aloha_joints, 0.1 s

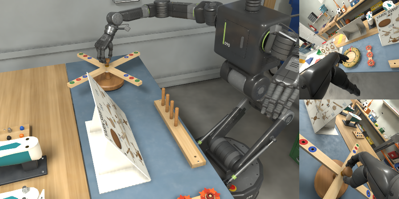R joints 75 70 -72 78 97 -55 -23, 546 -446 153, 0 0 -100, 90 44 0, 29, tips 15 23 124, 24 66 125, 7 67 126, -10 41 57, -22 41 52. L joints 102 92 -59 115 83 -97 37, 362 463 384, 0 0 -100, -96 -29 0, 96, tips 15 12 123, 21 -106 124, 4 -106 125, -13 -107 122, -28 -104 102. Torso joints 262. Base. Camera 990 865 852, -39 -72 -58, -88 48 0
[1.785, 1.602, -1.034, 2.013, 1.445, -1.685, 0.646, 1.00, 0.015, 0.012, 0.123, 0.021, -0.106, 0.124, 0.004, -0.106, 0.125, -0.013, -0.107, 0.122, -0.028, -0.104, 0.102, 1.312, 1.216, -1.249, 1.363, 1.693, -0.957, -0.404, 0.30, 0.015, 0.023, 0.124, 0.024, 0.066, 0.125, 0.007, 0.067, 0.126, -0.010, 0.041, 0.057, -0.022, 0.041, 0.052, 0.262, 0.000, 0.000, 0.000]

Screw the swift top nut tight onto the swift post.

[1.785, 1.602, -1.034, 2.013, 1.445, -1.685, 0.646, 1.00, 0.015, 0.012, 0.123, 0.021, -0.106, 0.124, 0.004, -0.106, 0.125, -0.013, -0.107, 0.122, -0.028, -0.104, 0.102, 1.355, 1.256, -1.332, 1.529, 1.350, -0.904, 0.227, 0.14, 0.016, 0.037, 0.121, 0.023, 0.060, 0.124, 0.007, 0.062, 0.124, -0.010, 0.041, 0.056, -0.021, 0.041, 0.052, 0.262, 0.000, 0.000, 0.000]
